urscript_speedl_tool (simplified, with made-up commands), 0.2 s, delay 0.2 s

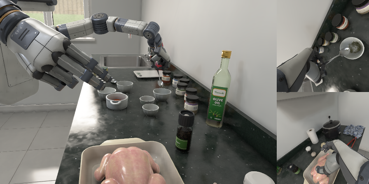R -78 103 362, 64 66 40, 52 1 -85, 59, tips 14 10 124, 24 83 126, 7 83 125, -10 40 66, -21 39 59. L 102 254 1033, -29 86 43, -94 -19 -27, 0, tips 18 -38 107, 19 -56 107, 7 -44 67, -10 -41 59, -21 -41 53. Camera 388, 1 35 94, 100 -3 0

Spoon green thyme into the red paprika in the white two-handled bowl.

right: speedl(in_tool([0.000, 0.000, 0.000, 0.00, 0.00, 0.00]), a=5)
right: rq_move(100)
right: set_thumb([0.000, 0.000, 0.000])
right: set_index([0.000, 0.000, 0.000])
right: set_middle([0.000, 0.000, 0.000])
right: set_ring([0.000, 0.000, 0.000])
right: set_little([0.000, 0.000, 0.000])
left: speedl(in_tool([-0.002, -0.003, -0.001, 0.01, 0.02, -0.02]), a=5)
left: rq_move(255)
left: set_thumb([0.000, 0.000, 0.000])
left: set_index([0.000, 0.000, 0.000])
left: set_middle([0.000, 0.000, 0.000])
left: set_ring([0.000, 0.000, 0.000])
left: set_little([0.000, 0.000, 0.000])
